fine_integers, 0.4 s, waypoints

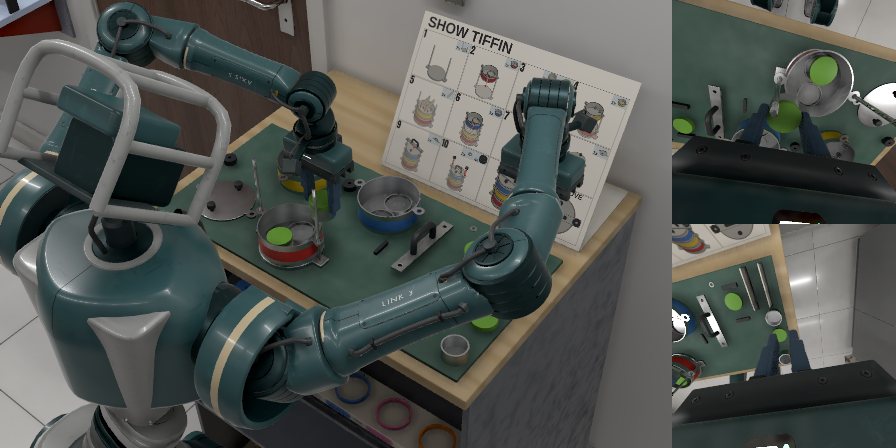R 517 -331 199, 1 0 -100, 0 -100 0, 16. L 425 15 123, 1 0 -100, 1 100 0, 43. Base. Camera -457 -809 1177, 55 49 -68, 63 -78 -6
51699,-33120,19909,31380,-42,101,1555,42527,1507,12304,114,31345,-3,4316,0,0,0

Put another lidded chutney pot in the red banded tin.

51669,-33072,19981,31374,-43,109,1555,41826,6489,10041,-8,31410,-16,3192,7,-38,1
